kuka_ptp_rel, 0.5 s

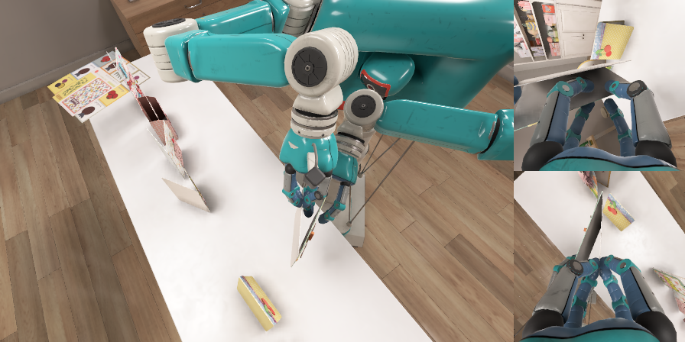R joints 89 57 -56 107 -98 95 17, 502 -187 287, 43 3 -90, -57 -77 -30, 0, tips 0 -5 123, 7 0 123, 0 6 123, -6 0 123. L joints 95 7 -79 92 -150 83 -41, 488 -153 198, 83 -25 -49, -54 -58 -62, 24, tips 0 19 123, 19 0 123, 0 -19 123, -19 0 123. Torso joints 493. Camera 678 -204 683, -47 -15 -87, -20 98 -6

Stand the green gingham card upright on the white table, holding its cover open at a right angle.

R: PTP_REL {A1 -0.06, A2 0.01, A3 -0.01, A4 0.04, A5 -0.04, A6 -0.04, A7 0.01}
R: SET_thumb({thumb_x 0.0, thumb_y 0.1, thumb_z -1.0})
R: SET_index({index_x 0.0, index_y 0.0, index_z 0.1})
R: SET_middle({middle_x 0.0, middle_y 1.0, middle_z 0.1})
L: PTP_REL {A1 -0.34, A2 -0.38, A3 -0.33, A4 -1.52, A5 -0.35, A6 -1.19, A7 -0.37}
L: GRIP(24.5)
